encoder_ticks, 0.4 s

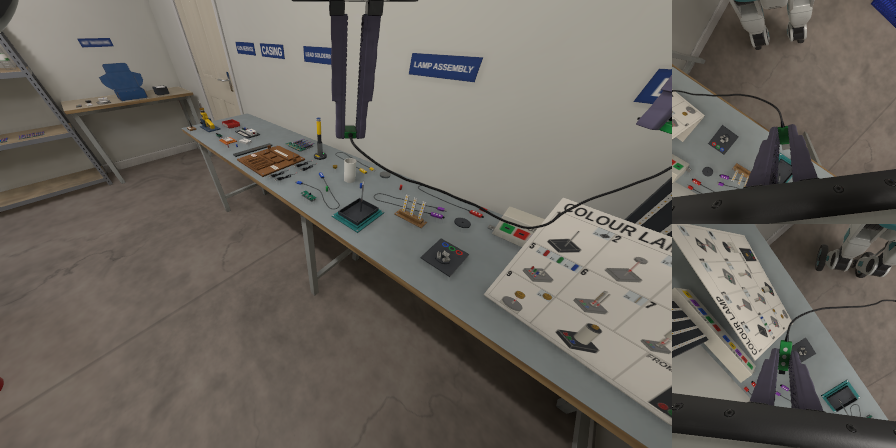R joints 140 42 -124 47 114 -115 0, 482 -456 467, 2 0 -100, 0 100 0, 16. L joints 129 -4 -94 46 -56 112 -124, 458 -20 464, 1 0 -100, 0 100 0, 15. Torso joints 384. Base. Head 0 41. Camera 152 -1 561, 75 0 -66, 0 -100 0
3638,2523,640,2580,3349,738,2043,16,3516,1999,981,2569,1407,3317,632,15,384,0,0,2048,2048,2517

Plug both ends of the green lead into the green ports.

3631,2518,640,2570,3349,737,2039,0,3513,1994,980,2559,1406,3319,626,0,384,18,-1,2021,2049,2518
